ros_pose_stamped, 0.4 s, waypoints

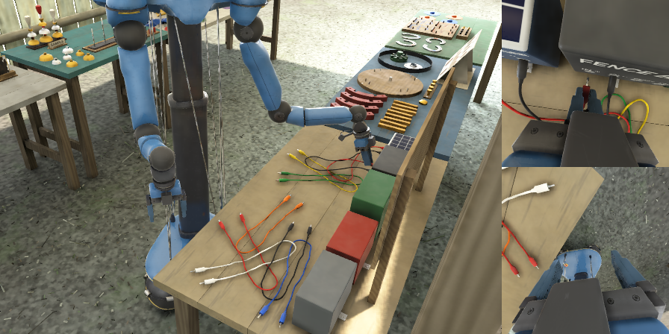R 542 -171 132, 0 0 -100, 0 -100 0, 94. L 310 706 61, 28 28 -92, 70 -71 0, 12. Base. Camera 1644 -225 1079, -79 24 -57, 27 96 4
right_pose: {position: {x: 0.5423, y: -0.1714, z: 0.1319}, orientation: {x: -1.000, y: 0.000, z: 0.000, w: 0.000}}
right_gripper: {position: 0.0940}
left_pose: {position: {x: 0.3100, y: 0.7057, z: 0.0608}, orientation: {x: -0.907, y: -0.372, z: -0.183, w: 0.077}}
left_gripper: {position: 0.0123}
base: {forward: 0.0000, left: 0.0000, turn_left: 0.000}

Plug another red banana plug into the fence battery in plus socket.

right_pose: {position: {x: 0.5426, y: -0.1712, z: 0.1316}, orientation: {x: -1.000, y: 0.000, z: 0.000, w: 0.000}}
left_pose: {position: {x: 0.3243, y: 0.7176, z: 0.0601}, orientation: {x: -0.905, y: -0.377, z: -0.183, w: 0.078}}
left_gripper: {position: 0.0004}
base: {forward: 0.0005, left: 0.0008, turn_left: -0.001}
